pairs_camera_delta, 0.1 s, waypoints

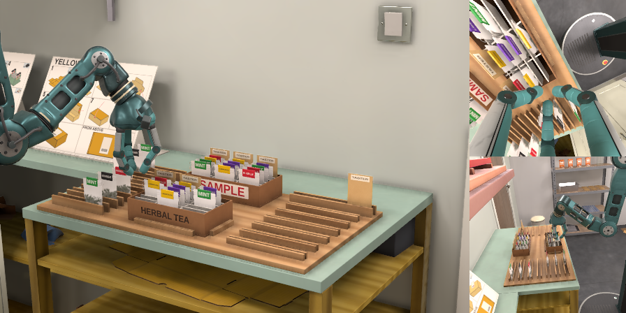R -222 23 1737, 2 96 27, -100 0 8, 19, tips 0 -18 153, 15 9 152, -15 9 152. Base. Camera 614, -1 -96 -27

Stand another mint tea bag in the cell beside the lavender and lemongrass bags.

position x=-20 y=-1 z=+12 rotation rx=+0.3 ry=+1.1 rz=+1.2 grip=-1 thumb thumb_x=+0 thumb_y=+0 thumb_z=+0 index index_x=+0 index_y=+0 index_z=+0 middle middle_x=+0 middle_y=+0 middle_z=+0 | base forward=+0 left=+0 turn_left=+0.0
